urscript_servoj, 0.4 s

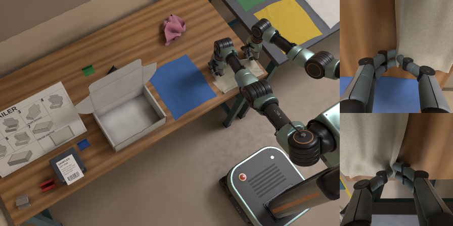R joints 47 -12 36 -7 -85 10, 617 -108 818, -4 1 -100, 100 0 -4, 0, tips 0 -16 146, 12 1 147, -12 3 147. L joints 55 -13 20 -7 -77 12, 633 97 817, -2 -1 -100, -100 0 2, 0, tips 0 9 145, 12 -8 146, -12 -8 146. Torso joints 760. Base. Camera 56 866 2476, 28 -25 -93, -54 -84 6
servoj([0.8218, -0.2148, 0.6217, -0.1296, -1.4901, 0.1743]) # right
rq_move(254) # right
set_thumb([0.000, -0.016, 0.146]) # right
set_index([0.012, 0.001, 0.147]) # right
set_middle([-0.012, 0.003, 0.147]) # right
servoj([0.9673, -0.2229, 0.3456, -0.1201, -1.3396, 0.2151]) # left
rq_move(255) # left
set_thumb([0.000, 0.009, 0.145]) # left
set_index([0.012, -0.008, 0.146]) # left
set_middle([-0.012, -0.008, 0.146]) # left
set_torso([0.760])
set_base([0.000, 0.000, 0.0000])

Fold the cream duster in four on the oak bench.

servoj([0.8229, -0.2136, 0.6098, -0.1290, -1.4800, 0.1751]) # right
rq_move(255) # right
set_thumb([0.000, 0.015, 0.129]) # right
set_index([0.012, -0.021, 0.133]) # right
set_middle([-0.012, -0.019, 0.134]) # right
servoj([0.9811, -0.2213, 0.3089, -0.1155, -1.3187, 0.2174]) # left
set_index([0.012, -0.001, 0.146]) # left
set_middle([-0.012, -0.001, 0.146]) # left
